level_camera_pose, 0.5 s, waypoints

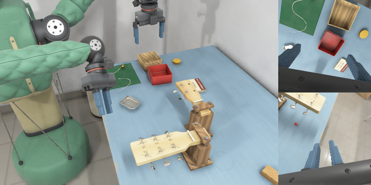R -126 511 525, 20 71 -67, -61 -45 -66, 23. L 30 458 927, 0 100 0, 90 0 44, 110. Camera 675, -2 64 77, 100 3 0
R468628381520571433439455434023 L507614482500600500590500544110

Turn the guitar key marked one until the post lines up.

R480629382524554420404500471023 L507615482500600500590500544110
